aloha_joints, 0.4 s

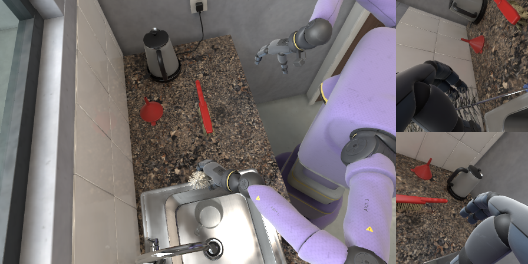R joints 117 4 -89 102 -102 93 -82, 410 59 1252, 0 0 -100, 100 0 0, 83, tips 17 -11 104, 26 92 107, 7 92 107. L joints 32 113 -46 127 44 -28 29, 404 504 1137, 31 42 -85, -91 40 -13, 47, tips 17 -10 106, 26 -73 107, 7 -73 107. Torso joints 444. Camera 248 679 1971, 30 -33 -90, -83 -55 -7
[0.558, 1.971, -0.807, 2.219, 0.767, -0.482, 0.505, 0.57, 0.017, -0.010, 0.106, 0.026, -0.073, 0.107, 0.007, -0.073, 0.107, 2.047, 0.074, -1.549, 1.784, -1.781, 1.621, -1.438, 1.00, 0.017, -0.011, 0.104, 0.026, 0.092, 0.107, 0.007, 0.092, 0.107, 0.444]

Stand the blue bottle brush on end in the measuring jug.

[0.549, 2.079, -0.933, 2.137, 0.638, -0.207, 0.322, 0.39, 0.019, -0.043, 0.097, 0.026, -0.048, 0.100, 0.007, -0.059, 0.104, 2.047, 0.074, -1.549, 1.784, -1.781, 1.621, -1.438, 1.00, 0.017, -0.011, 0.104, 0.026, 0.092, 0.107, 0.007, 0.092, 0.107, 0.444]
